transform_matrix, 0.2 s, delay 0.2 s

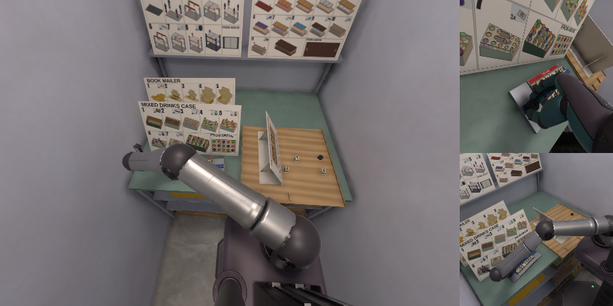R 412 481 44, 2 -3 -100, 56 -82 4, 21, tips 16 29 124, 24 64 126, 6 66 126, -10 43 55, -22 42 50. Base. Head 3 57. Camera 12 161 841, 54 2 -84, 5 -100 0
matrix: 0.825 0.565 0.021 0.412 0.565 -0.825 -0.030 0.481 0.001 0.037 -0.999 0.044; gripper: 0.021; thumb: 0.016 0.029 0.124; index: 0.024 0.064 0.126; middle: 0.006 0.066 0.126; ring: -0.010 0.043 0.055; little: -0.022 0.042 0.050
base: 0.000 0.000 0.000
head: 0.048 1.001

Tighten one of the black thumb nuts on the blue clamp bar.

matrix: 0.821 0.570 0.020 0.411 0.571 -0.821 -0.030 0.481 0.000 0.036 -0.999 0.044; gripper: 0.033; thumb: 0.015 0.023 0.124; index: 0.023 0.071 0.125; middle: 0.006 0.071 0.125; ring: -0.010 0.041 0.061; little: -0.021 0.040 0.055
